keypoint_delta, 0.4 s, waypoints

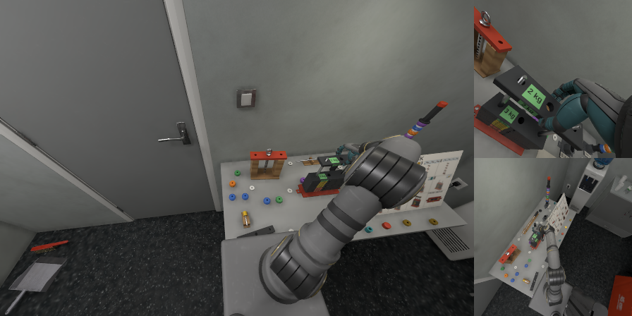R 462 528 454, -1 100 2, -5 -2 100, 42, tips 13 17 104, 18 70 105, 4 72 105. Base. Camera 790, 0 75 66, 100 0 0

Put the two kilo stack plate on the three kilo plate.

R500566500498500515499501485t503533488i500479497m499484497 B500500500
